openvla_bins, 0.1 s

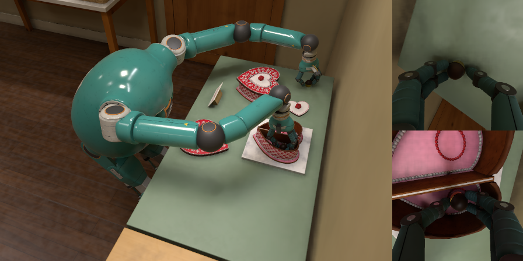R 331 59 1301, 20 76 62, 89 12 -44, 23, tips 0 -20 146, 12 20 147, -12 20 147. L 525 -229 1593, 23 58 78, -94 34 3, 28, tips 0 23 146, 12 -23 147, -12 -22 147. Base. Camera 1838, -2 -69 -73

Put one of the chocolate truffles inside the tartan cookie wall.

128 128 128 128 128 128 56 128 127 128 128 130 128 128 130 128 128 128 128 128 128 128 18 128 126 128 128 130 128 128 130 128 128 128 128
